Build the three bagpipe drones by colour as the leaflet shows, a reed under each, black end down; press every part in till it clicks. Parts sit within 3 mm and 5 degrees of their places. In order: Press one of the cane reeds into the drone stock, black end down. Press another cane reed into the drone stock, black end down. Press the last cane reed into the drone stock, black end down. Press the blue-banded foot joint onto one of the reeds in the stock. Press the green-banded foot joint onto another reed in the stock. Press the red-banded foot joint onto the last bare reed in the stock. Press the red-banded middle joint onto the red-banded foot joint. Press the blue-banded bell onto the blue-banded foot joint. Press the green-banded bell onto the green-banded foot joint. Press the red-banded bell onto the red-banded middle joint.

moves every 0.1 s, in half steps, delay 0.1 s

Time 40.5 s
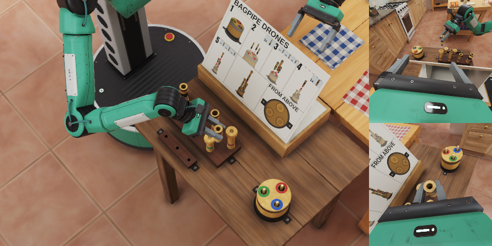C563 R509935454574564480473501404026e392954480 L571894511447542426429526566110e576928621

R569496416498514499500
R569496416498514499500e581476495
R568498418498516499500
R568498420499516498500
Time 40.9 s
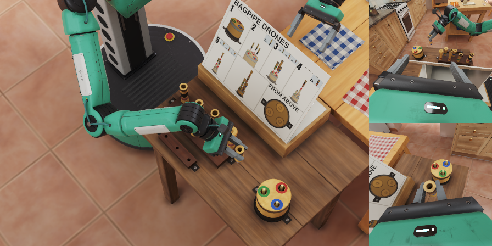C563 R525934435571564472462501407026e409948477 L571894511447542426429526566110e576928621

R567500418498516499500
R567502418500514500500
R565504422500514500500
R559506428498514499500
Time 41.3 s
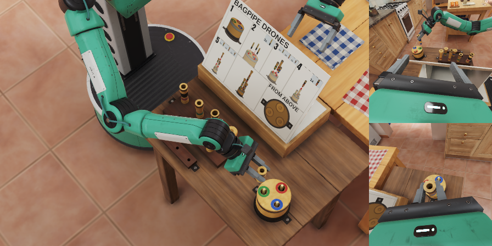C563 R542934415568564464451502413026e430935476 L571894511447542426429526566110e576928621

R547512441498512499500
R534516456498508499500
R519518472498506499500
R507516485
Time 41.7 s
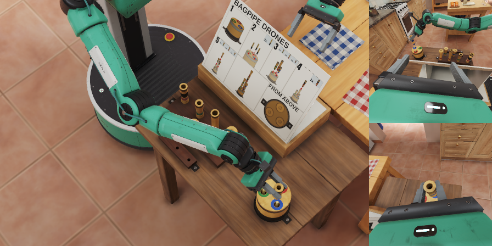C563 R551936405565564459446501416026e440928478 L571894511447542426429526566110e576928621

R500512494
hold
hold
R497498503
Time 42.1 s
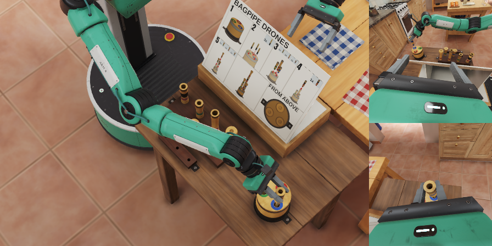C563 R551938403565564458445501416026e441927478 L571894511447542426429526566110e576928621

R497500503
R497508503
R495516503498502499500
R496522501e507514511
R498526501
